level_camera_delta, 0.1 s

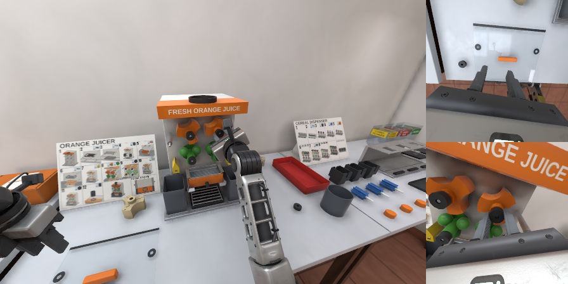R 27 197 496, -26 1 97, 84 -49 23, 29. L -369 348 189, -1 99 15, 100 0 9, 42. Base. Camera 541, 0 42 91, 100 0 0

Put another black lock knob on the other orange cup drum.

R496496503501500501472 L499500500500500500500 B500500500
